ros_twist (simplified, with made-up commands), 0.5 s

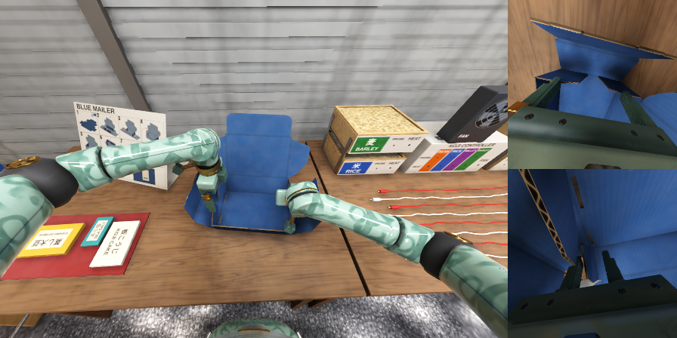R 502 -127 57, 60 -4 -80, 6 100 0, 37. L 489 126 98, 1 -1 -100, 100 -8 1, 110. Base. Head 0 46. Camera 149 0 566, 70 0 -72, 0 -100 0

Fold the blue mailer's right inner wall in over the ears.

right_twist: {linear: {x: -0.039, y: -0.027, z: 0.144}, angular: {x: 0.02, y: 0.35, z: -0.01}}
right_gripper: {position: 0.059}
left_twist: {linear: {x: 0.000, y: 0.000, z: 0.000}, angular: {x: 0.00, y: 0.00, z: 0.00}}
left_gripper: {position: 0.110}
cmd_vel: {linear: {x: 0.000, y: 0.000}, angular: {z: 0.000}}
head: {pan: 0.00, tilt: 0.00}
